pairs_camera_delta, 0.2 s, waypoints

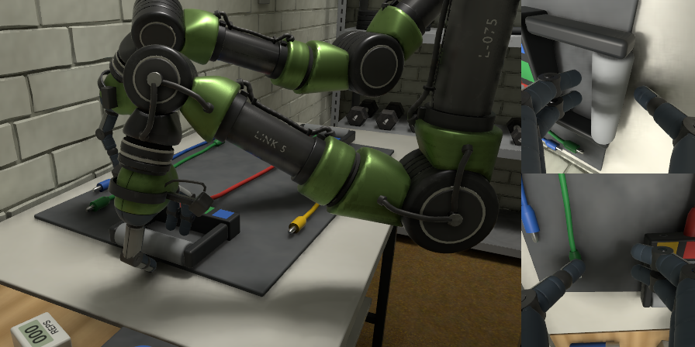R -214 -18 759, -2 93 37, 90 18 -39, 45, tips 0 -32 145, 12 31 147, -12 30 147. L -134 96 627, 2 68 73, -43 67 -61, 52, tips 0 35 145, 12 -34 146, -12 -34 147. Base. Camera 349, 1 -93 -36

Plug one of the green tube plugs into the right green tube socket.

R: position x=-54 y=+10 z=-7 rotation rx=+1.3 ry=-1.2 rz=+3.2 grip=+1 thumb thumb_x=+0 thumb_y=+0 thumb_z=+0 index index_x=+0 index_y=+0 index_z=+0 middle middle_x=+0 middle_y=+0 middle_z=+0 | L: position x=+1 y=+0 z=-1 rotation rx=+0.0 ry=+0.1 rz=-0.1 grip=+1 thumb thumb_x=+0 thumb_y=+0 thumb_z=-1 index index_x=+0 index_y=+0 index_z=+0 middle middle_x=+0 middle_y=+0 middle_z=+0 | base forward=+0 left=+0 turn_left=+0.0
